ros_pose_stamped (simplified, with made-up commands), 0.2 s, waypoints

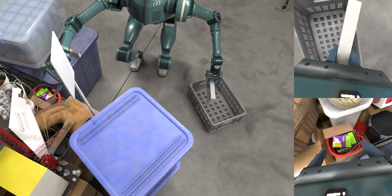R 672 -434 613, 53 -41 -74, -43 -88 18, 110. L 219 524 275, 35 6 -93, 19 -98 1, 33. Camera 1244 249 1703, -49 -10 -87, -22 97 1
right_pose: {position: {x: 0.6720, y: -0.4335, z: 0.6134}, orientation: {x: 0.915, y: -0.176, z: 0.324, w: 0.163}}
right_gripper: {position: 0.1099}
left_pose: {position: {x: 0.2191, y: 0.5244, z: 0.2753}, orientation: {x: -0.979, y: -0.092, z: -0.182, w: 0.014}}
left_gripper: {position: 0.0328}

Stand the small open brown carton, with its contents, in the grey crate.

right_pose: {position: {x: 0.6758, y: -0.4370, z: 0.6085}, orientation: {x: 0.915, y: -0.178, z: 0.323, w: 0.162}}
left_pose: {position: {x: 0.2199, y: 0.5247, z: 0.2712}, orientation: {x: -0.979, y: -0.092, z: -0.184, w: 0.015}}
left_gripper: {position: 0.0308}
